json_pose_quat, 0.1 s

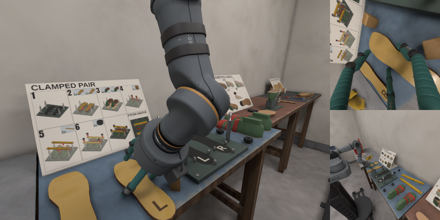R 485 192 30, 64 6 -77, -30 -90 -32, 91. Base. Camera 149 352 311, 76 -60 -26, -62 -79 0
{"arm": {"position": [0.485, 0.192, 0.030], "rotation": [0.105, -0.918, 0.201, -0.325], "gripper": 0.091}, "base": [0.000, 0.000, 0.000]}

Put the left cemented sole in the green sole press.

{"arm": {"position": [0.485, 0.194, 0.024], "rotation": [0.107, -0.918, 0.204, -0.321], "gripper": 0.062}}
